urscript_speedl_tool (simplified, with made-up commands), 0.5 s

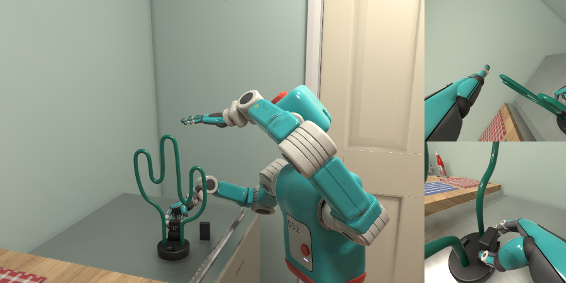R -120 504 1041, -8 64 -76, -99 0 11, 26, tips 10 14 82, 16 50 83, 4 50 82, -7 27 38, -14 26 34. L -23 220 941, -41 88 24, 76 48 -44, 20, tips 36 -68 49, 17 -96 63, 3 -101 67, -12 -96 64, -26 -80 57. Camera 1423, -1 24 97, 100 2 0

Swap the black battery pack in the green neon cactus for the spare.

right: speedl(in_tool([-0.077, 0.075, -0.090, -0.24, 0.01, 0.22]), a=5)
right: rq_move(212)
right: set_thumb([0.000, 0.000, 0.000])
right: set_index([0.000, 0.000, 0.000])
right: set_middle([0.000, 0.000, 0.000])
right: set_ring([0.000, 0.000, 0.000])
right: set_little([0.000, 0.000, 0.000])
left: speedl(in_tool([0.001, 0.004, -0.003, 0.00, 0.00, 0.00]), a=5)
left: rq_move(174)
left: set_thumb([0.000, 0.000, 0.000])
left: set_index([0.000, 0.000, 0.000])
left: set_middle([0.000, 0.000, 0.000])
left: set_ring([0.000, 0.000, 0.000])
left: set_little([0.000, 0.000, 0.000])
